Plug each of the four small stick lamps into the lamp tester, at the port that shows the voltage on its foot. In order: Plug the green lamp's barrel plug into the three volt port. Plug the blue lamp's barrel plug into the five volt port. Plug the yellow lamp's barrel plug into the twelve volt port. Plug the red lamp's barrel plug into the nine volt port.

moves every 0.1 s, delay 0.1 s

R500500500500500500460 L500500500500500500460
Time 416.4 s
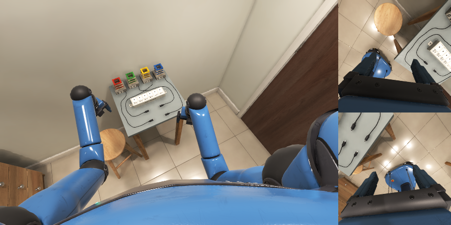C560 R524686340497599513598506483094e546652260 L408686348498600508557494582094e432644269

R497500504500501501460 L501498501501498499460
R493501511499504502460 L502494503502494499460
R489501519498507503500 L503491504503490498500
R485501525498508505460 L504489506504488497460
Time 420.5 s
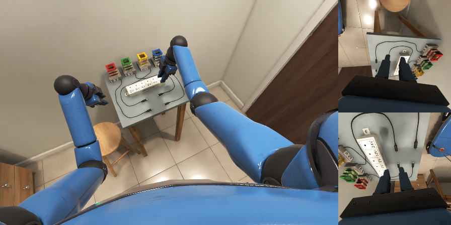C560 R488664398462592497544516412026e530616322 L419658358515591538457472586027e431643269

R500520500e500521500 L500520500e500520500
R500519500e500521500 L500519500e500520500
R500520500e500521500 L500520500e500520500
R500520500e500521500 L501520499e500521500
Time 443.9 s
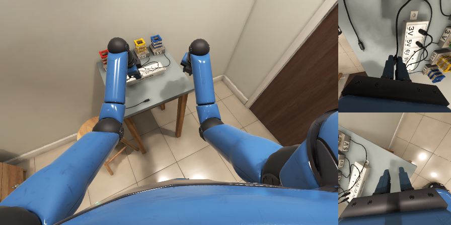C560 R525652399493591541587525457026e540635306 L459649392511595530479473594011e447623299

L503460519509518522500
L505467520510518522500
L507477520510518522500
L508485519510518522500
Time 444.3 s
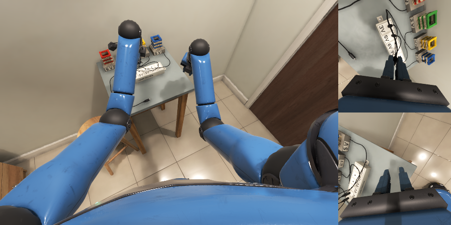C560 R525652399493591541587525457026e540635305 L461632401489589544518459589011e454615304

L509493518511518522500
L510500518511518522500
L510508517510519522500
L510514516510519521500
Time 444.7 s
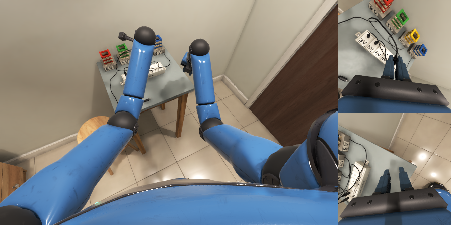C560 R525652399493591541587525457026e540635306 L465630409476575562556459572011e460617302

L511519516511518521500
L511522515511518522500
L510525513510519522500
L509526512510518521500
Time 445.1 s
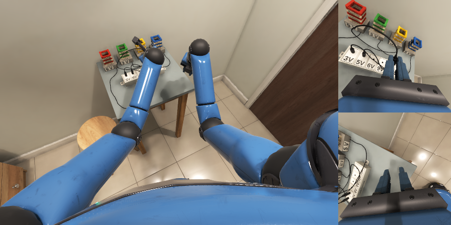C560 R525652399493591541587525457026e540635305 L470639416474555579585474546011e462623296

L508526510510517520500
L506525509509516518500
L504524510506511512500
L501524510503507507500
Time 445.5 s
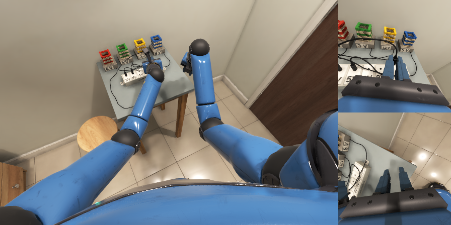C560 R525652399493591541587525457026e540635306 L473650421481537591598497521011e461628291

L499520508
L498515506
L499507503
hold
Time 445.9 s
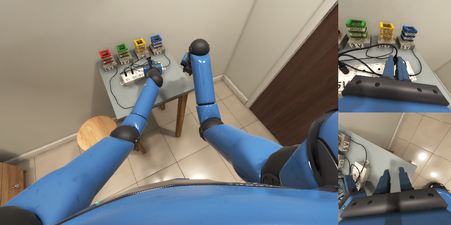C560 R525652399493591541587525457026e540635305 L473657425484535592599500517011e461625294

hold
hold
L500503499501500500500
L500506499
L500506500
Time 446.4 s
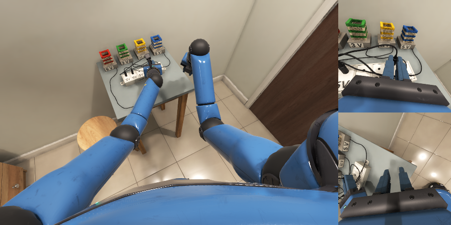C560 R525652399493591541587525457026e540635306 L473658425484534593598500517011e461625294

L500505500
L500507500
L500510499
L500514499
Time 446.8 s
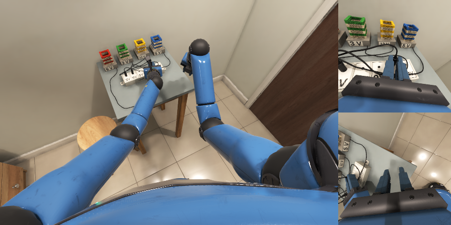C560 R525652400493591541587525457026e540635306 L473661425484533593598500517011e461625295

L500517499
L500516500
R500501502499500500500 L500511500
L500505500
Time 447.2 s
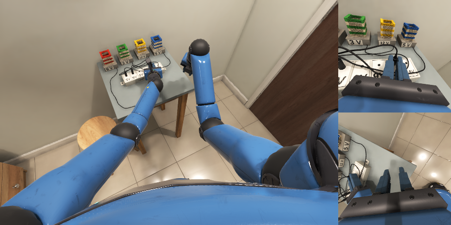C560 R525651400493591541587525457026e540635306 L473662425484531593598500517011e461624297

L500500500
L500499500
hold
hold
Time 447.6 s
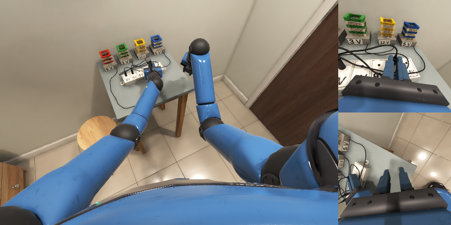C560 R525652399493591540587525457026e540634306 L473662424484534593598500517011e461625295

hold
R500500500
hold
L500498500
hold
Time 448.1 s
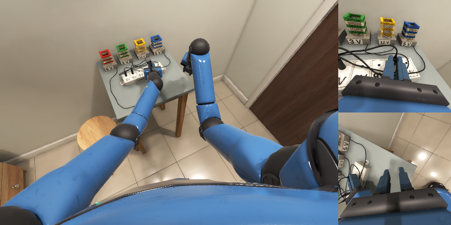C560 R525652399493591540587525457026e540634306 L473662424484534593598500517011e461624295

hold
L500499500500500500515
L500500500
hold
hold
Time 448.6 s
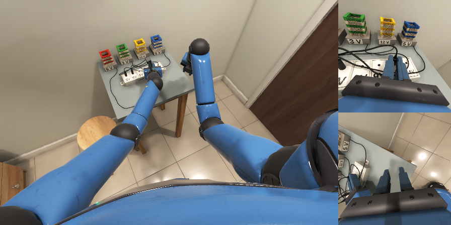C560 R525651400493591540587525457026e540634306 L473662425484535592598500517011e461624296

L500501499
hold
hold
hold
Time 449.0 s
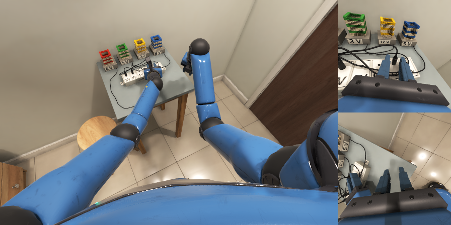C560 R525652399493591540587525457026e540634306 L473663425484534592598500517026e461624295

hold
L500500500
L500501500
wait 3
L501496492
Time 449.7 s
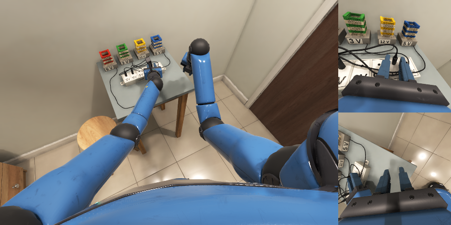C560 R525652399493591540587525457026e540634306 L473663425484534592598500517026e461624295

L503493484500499499500
L503492480498495494500
L502490479496490488500
L502492480493486483500
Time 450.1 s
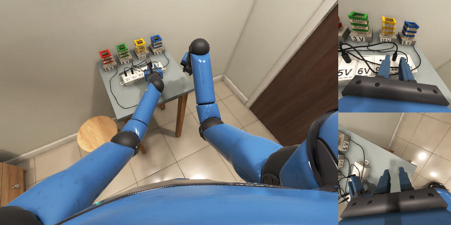C560 R525652399493591540587525457026e540634306 L474660419482536591598496521026e461630289

L501493481492484480500
L500494481492482479500
L500495480491482479500
L499495479491482479500
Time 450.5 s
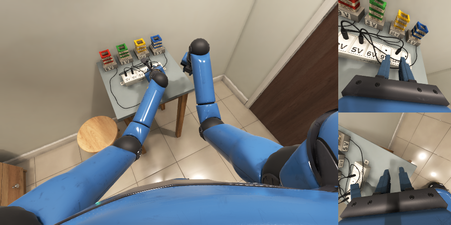C560 R525652399493591540587525457026e540634306 L474657410475553581586473544026e462631287

L498496477492482479500
L498497476492482478500
L496499476491482478500
L495501475491482479500
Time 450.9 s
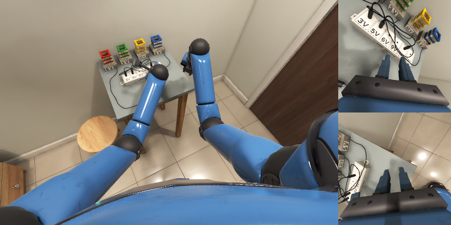C560 R525652399493591540587525457026e540634306 L474655400475570567559456568026e462631287

L495502474491482479500
L495503474491482478500
L495503474491481478500
L494505474491481479500
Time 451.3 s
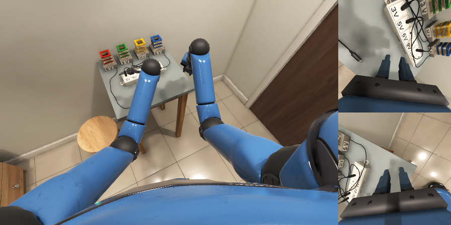C560 R525652399493591540587525457026e540634306 L472656388486585551522453585026e459633286

L494506474491482479500
L494507475491482478500
L494508476491482478500
L495508478492483480500
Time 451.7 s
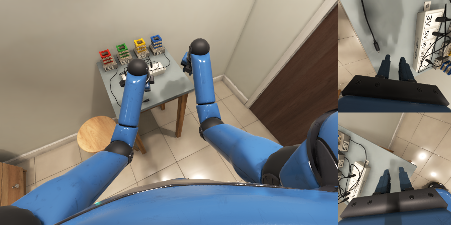C560 R525652399493591540587525457026e540634306 L470659377503593537484464592026e453636283

L496509480493485482500
L497509483494490487500
L497507487496494493500
L499504492498497497500
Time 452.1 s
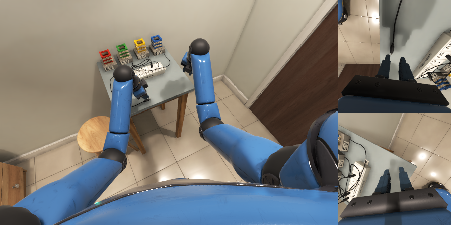C560 R525652399493591540587525457026e540634306 L468662368521593530457482588026e448640278

hold
L500500500500500500500
hold
L499501500
L500508502498500499500
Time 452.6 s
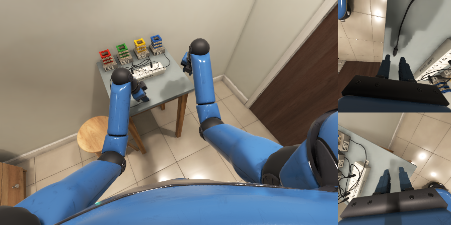C560 R525652399493591540587525457026e540634306 L468663366523593529454484587026e447641276

L501515504496501498500
L501518505496501498500
L500518504497501498500
L500515502
